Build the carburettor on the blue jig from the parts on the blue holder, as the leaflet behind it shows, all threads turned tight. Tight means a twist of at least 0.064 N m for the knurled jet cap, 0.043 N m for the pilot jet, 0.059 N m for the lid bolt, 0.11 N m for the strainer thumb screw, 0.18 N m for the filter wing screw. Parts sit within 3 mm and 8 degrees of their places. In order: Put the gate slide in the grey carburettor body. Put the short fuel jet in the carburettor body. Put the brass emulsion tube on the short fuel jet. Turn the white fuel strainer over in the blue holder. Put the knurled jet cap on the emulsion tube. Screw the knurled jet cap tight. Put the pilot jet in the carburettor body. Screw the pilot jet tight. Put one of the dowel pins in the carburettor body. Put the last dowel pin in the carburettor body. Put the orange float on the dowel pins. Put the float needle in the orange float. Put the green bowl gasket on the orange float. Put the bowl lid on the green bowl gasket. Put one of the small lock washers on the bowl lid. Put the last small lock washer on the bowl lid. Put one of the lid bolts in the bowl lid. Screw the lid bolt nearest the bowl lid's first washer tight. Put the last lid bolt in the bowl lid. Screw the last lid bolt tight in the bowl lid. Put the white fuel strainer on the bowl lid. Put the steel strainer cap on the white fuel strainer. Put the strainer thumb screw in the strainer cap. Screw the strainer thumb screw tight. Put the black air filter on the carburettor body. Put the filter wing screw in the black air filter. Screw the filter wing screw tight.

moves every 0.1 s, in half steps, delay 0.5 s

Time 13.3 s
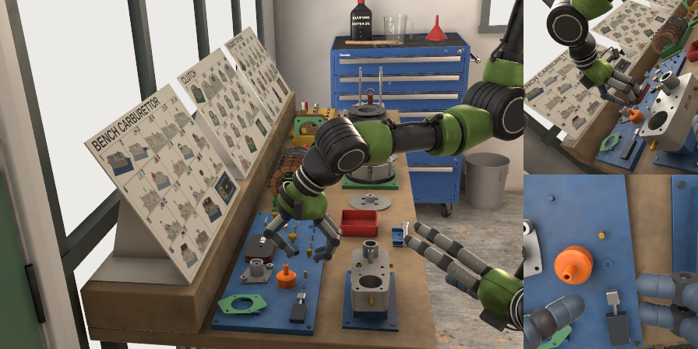C522 R513635482500600500597500477036t500473630i512526631m488526631e609577513 L560610435444494582551576540126t500575645i512426647m488426647e654579426

hold
R501506487
hold
R502500499
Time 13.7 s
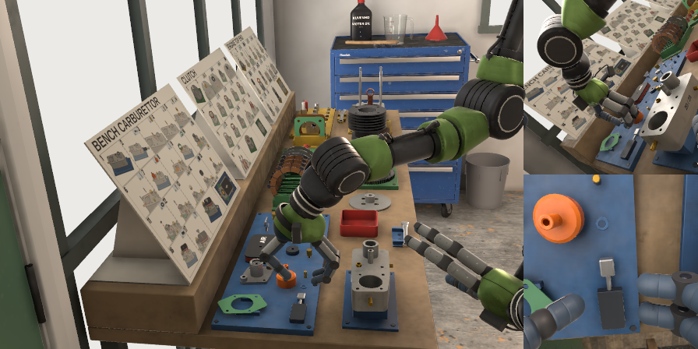C522 R511640470500600501598500482036t500473629i512526631m488526631e604574508 L560610435444494582551576540126t500575645i512426647m488426647e654579426

hold
hold
hold
hold
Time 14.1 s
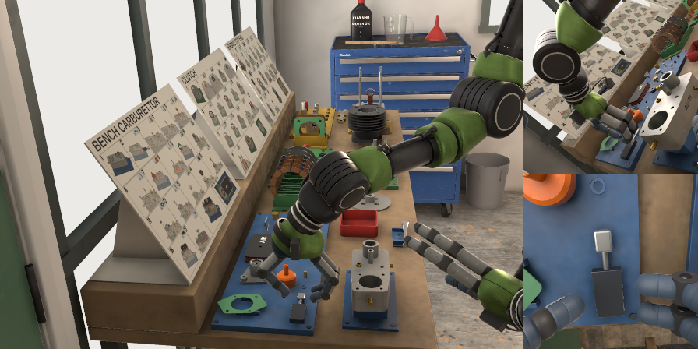C522 R510644464500600500599500483036t500473629i512526631m488526631e601573505 L560610435444494583551576540126t500575645i512426647m488426647e654579426

R501498502
R501498504
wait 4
R500514500
R498530499
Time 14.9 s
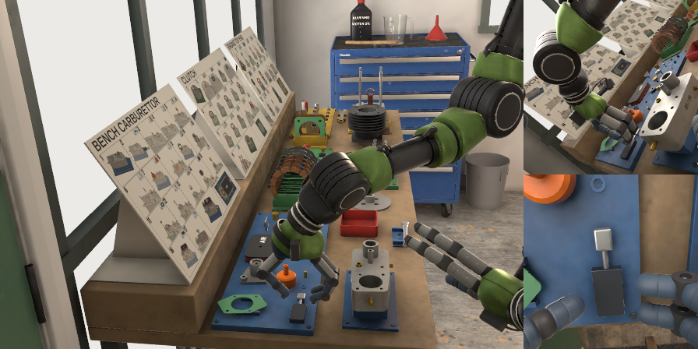C522 R510644464500600500599500483036t500473629i512526631m488526631e601573505 L560610435444494583551576540126t500575645i512426647m488426647e654579426

R498538499
R498536501
R501528502
R502518501
R502510501
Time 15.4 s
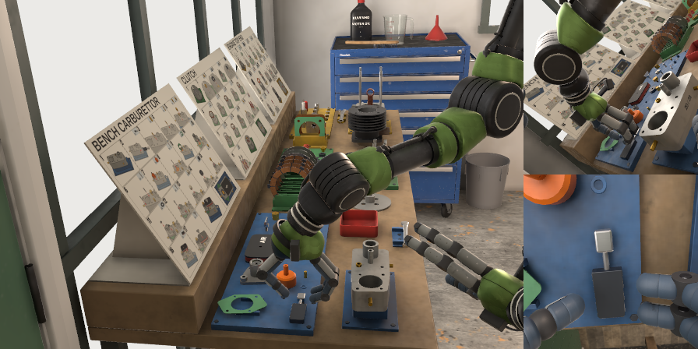C522 R510645464500600500599500483036t500473629i512526631m488526631e601573505 L560610435444494583551576540126t500575645i512426647m488426647e654579426

hold
hold
hold
Rt500504501i500496500m500496500
